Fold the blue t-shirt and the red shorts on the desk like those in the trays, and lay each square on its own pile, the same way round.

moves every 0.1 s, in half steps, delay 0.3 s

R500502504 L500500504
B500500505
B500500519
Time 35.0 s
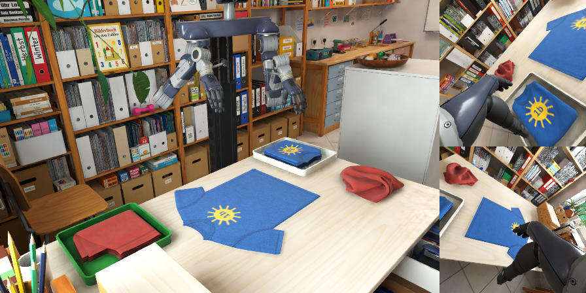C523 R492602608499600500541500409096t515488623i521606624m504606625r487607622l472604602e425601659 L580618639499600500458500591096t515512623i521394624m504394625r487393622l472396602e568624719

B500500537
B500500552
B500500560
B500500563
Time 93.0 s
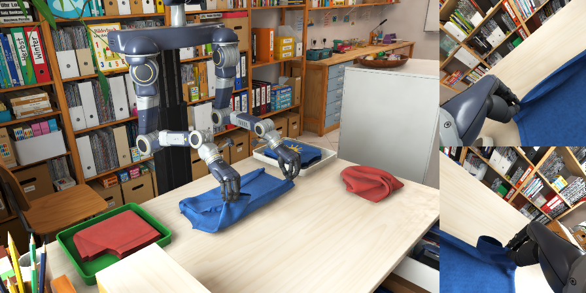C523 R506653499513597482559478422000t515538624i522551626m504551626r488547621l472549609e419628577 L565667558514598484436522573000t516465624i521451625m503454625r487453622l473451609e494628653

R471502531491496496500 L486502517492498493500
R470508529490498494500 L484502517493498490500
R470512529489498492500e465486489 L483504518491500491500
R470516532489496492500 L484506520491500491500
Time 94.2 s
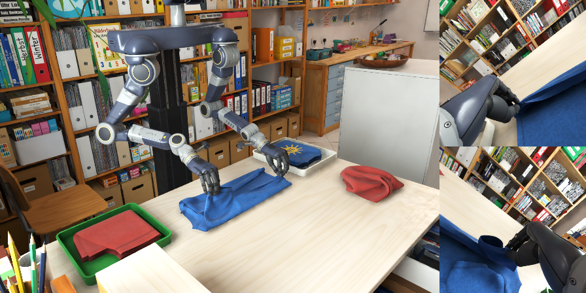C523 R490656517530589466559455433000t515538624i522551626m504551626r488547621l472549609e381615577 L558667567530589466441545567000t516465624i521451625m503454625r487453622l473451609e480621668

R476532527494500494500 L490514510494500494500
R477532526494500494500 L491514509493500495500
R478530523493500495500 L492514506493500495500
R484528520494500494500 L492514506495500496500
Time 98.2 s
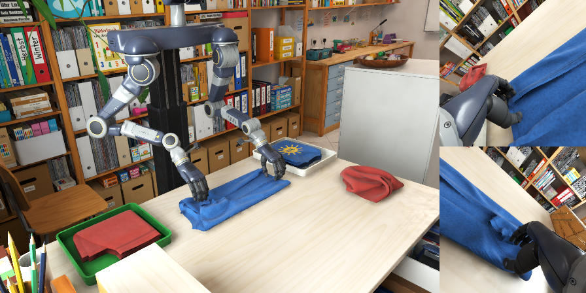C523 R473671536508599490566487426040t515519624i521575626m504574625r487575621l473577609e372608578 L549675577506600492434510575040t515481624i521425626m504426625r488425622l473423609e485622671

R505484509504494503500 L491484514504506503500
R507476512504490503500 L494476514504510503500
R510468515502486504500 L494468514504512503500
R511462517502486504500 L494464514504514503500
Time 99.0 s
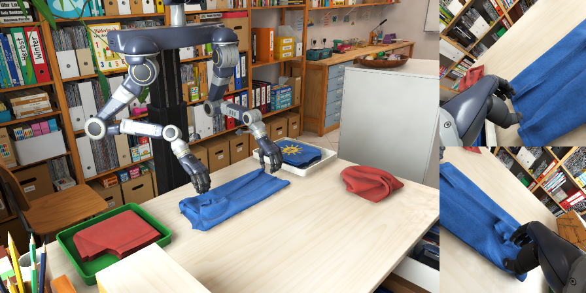C523 R475663540504600496573495432040t515519624i521575626m504574625r487575621l473577609e372608572 L546667582501600498442503581040t515481624i521425626m504426625r488425622l473423609e485621673

R496502505 L497502504
R496502502498500501500
hold
R497504504
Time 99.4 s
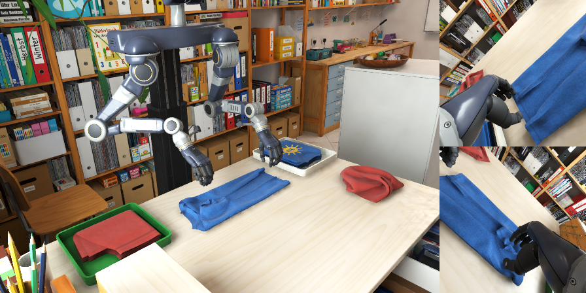C523 R477657542503600498578497438040t515519624i521575626m504574625r487575621l473577609e373609569 L545661584500600499448500586040t515481624i521425626m504426625r488425622l473423609e485621672

R498504505
R505502504498496501500 L498500505500502500500
R512498505500492500500 L497498506500506500500
R522494507500488500500 L498496508500508500500
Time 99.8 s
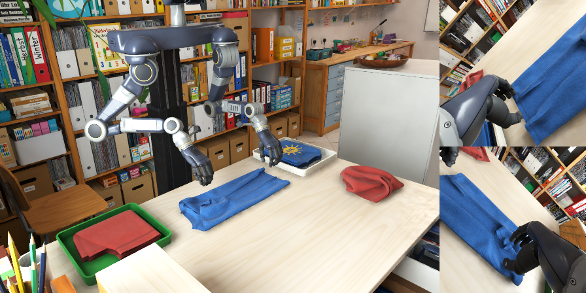C523 R477657542502600498578497438040t515519624i521575626m504574625r487575621l473577609e373609569 L545661584500600499448500586040t515481624i521425626m504426625r488425622l473423609e485621672

R530492509497486499500 L496496509499512498500
R540492510497480499500 L494494510499516498500
R547492511500476500500 L495492512500520500500e522516473
R551490511500474500500 L493494513498522501500
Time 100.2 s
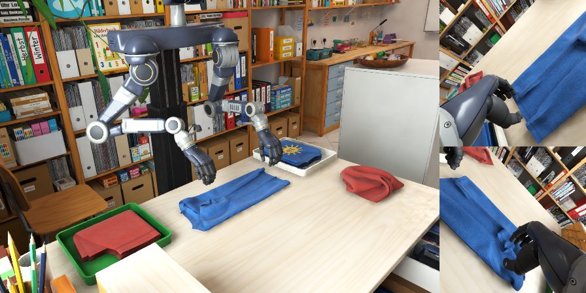C523 R479656542502600498581497441040t515519624i521575626m504574625r487575621l473577609e376611567 L545660584500600500451500587040t515481624i521425626m504426625r488425622l473423609e485621672

R554490512500474500500 L493496513497522499500
R555492514498474501500 L493496513499522498500
R554494516497474499500 L493496513500524500500
R553496515499474498500 L493496513498524501500
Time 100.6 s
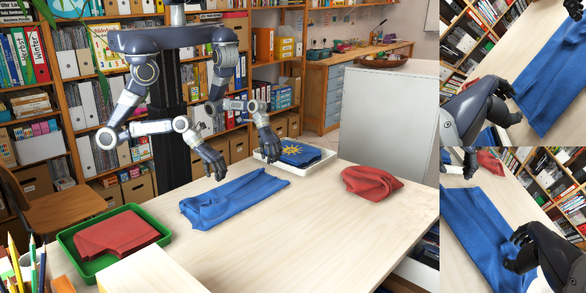C523 R491653544503600499590497457040t515519624i521575626m504574625r487575621l473577609e385617565 L544658586500600499464501593040t515481624i521425626m504426625r488425622l473423609e486621673

R551498516500474500500 L493498513497522499500
R551500518500474500500 L493500513499522498500
R550500516498474501500 L493502513500524500500
R548500517497474499500 L492502511498526501500
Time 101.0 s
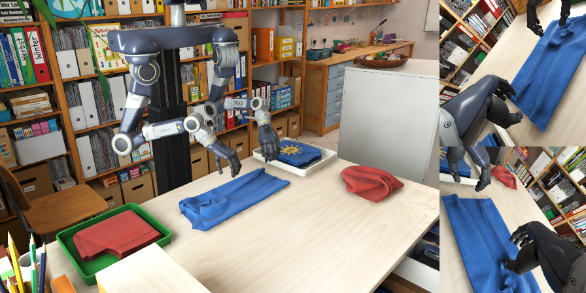C523 R503651546503600499597497476040t515519624i521575626m504574625r487575621l473577609e400624568 L543656588500600498481502598040t515481624i521425626m504426625r488425622l473423609e486621672

R547502520499474498500 L492502511497524499500
R547504520500476500500 L492504511499524498500
R547504520500476500500e610492545 L492506511500524500500
R547506520498476501500 L492506511498526501500
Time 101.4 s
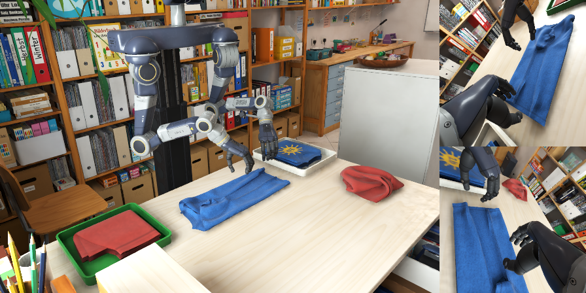C523 R515651550503600499600497496040t515519624i521575626m504574625r487575621l473577609e416628575 L542656590500600496500504600040t515481624i521425626m504426625r488425622l473423609e487622670

R546510523498476501500 L492508511498526501500
R544514522499476503500 L491512509498526501500
R545516524499476503500 L491514509497526499500
R545518524499476503500 L491514509499526498500
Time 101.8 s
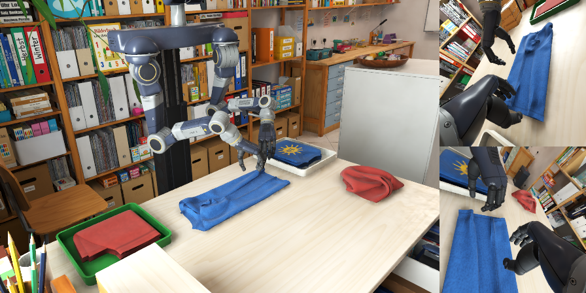C523 R526652554503600500599497515040t515519624i521575626m504574625r487575621l473577609e432627582 L541656592499600495518505598040t515481624i521425626m504426625r488425622l473423609e488624667

R545520524499476503500 L492516511500526500500
R545522524498478501500 L493518508498526501500
R543524525496478502500 L493518508498526501500
R541526526497478504500 L490520507498526501500
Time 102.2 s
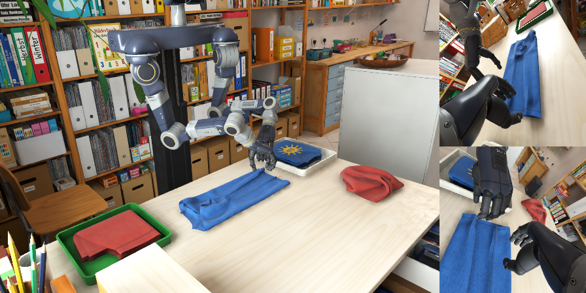C523 R537655558500600500594500533040t515519624i521575626m504574625r487575621l473577609e445624585 L540658593498600494538506592040t515481624i521425626m504426625r488425622l473423609e490625663

R541528526497478504500 L491522509500526500500
R538528525497478504500 L491522509500526500500
R534528525497480504500 L492522506498524501500
R528524523497484504500 L492520506498520501500
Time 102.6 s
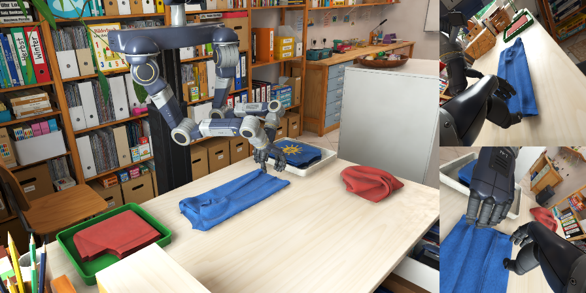C523 R546659563498600499588502547040t515519624i521575626m504574625r487575621l473577609e456620584 L539661594496600494553508584040t515481624i521425626m504426625r488425622l473423609e492627658

R522520520498486501500 L492516506500518500500
R513516516498490501500 L493512504500514500500
R506512511498494501500 L495510503500508500500
R501506506
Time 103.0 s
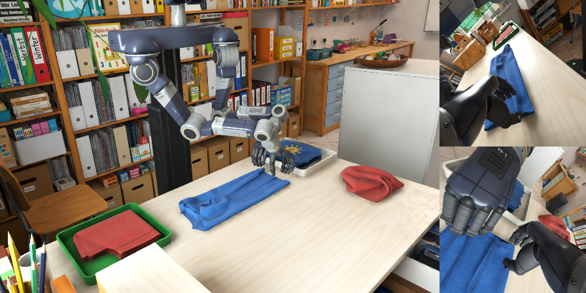C523 R556666568494600496579507562040t515519624i521575626m504574625r487575621l473577609e466614583 L538666596494600493570509571040t515481624i521425626m504426625r488425622l473423609e494627653

L495504503
hold
hold
hold
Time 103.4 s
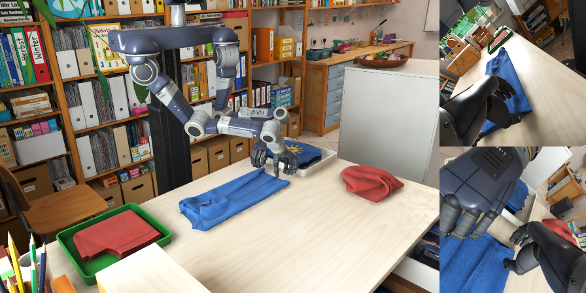C523 R559668570494600495575508566040t515519624i521575626m504574625r487575621l473577609e469612582 L538668596493600494575510566040t515481624i521425626m504426625r488425622l473423609e495628651

hold
L494502501
R494498501
hold
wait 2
